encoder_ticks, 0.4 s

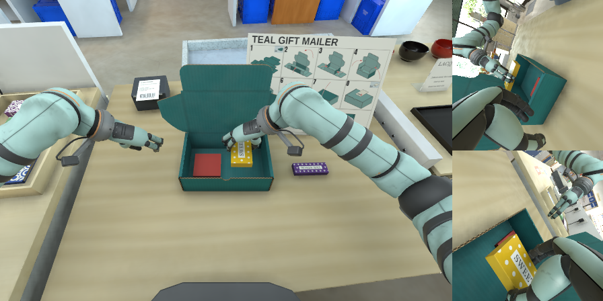R joints 54 37 -40 103 93 -83 -12, 496 -43 101, 26 0 -97, -1 100 0, 50, tips 13 11 105, 18 75 107, 3 73 105. L joints 37 61 -23 115 105 -77 -31, 477 204 123, 37 0 -93, 0 100 0, 30, tips 13 -18 104, 18 -61 105, 4 -60 105. Torso joints 231. Base. Head 0 45. Camera 146 1 548, 60 0 -80, 0 -100 0
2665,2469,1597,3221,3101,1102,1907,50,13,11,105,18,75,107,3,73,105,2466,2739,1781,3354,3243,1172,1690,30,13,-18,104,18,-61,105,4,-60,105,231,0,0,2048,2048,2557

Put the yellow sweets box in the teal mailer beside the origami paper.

2593,2430,1591,3175,3027,1155,1821,35,14,27,103,17,72,108,4,60,103,2467,2740,1782,3355,3244,1172,1692,30,13,-19,104,18,-61,105,4,-61,105,230,0,0,2048,2049,2556
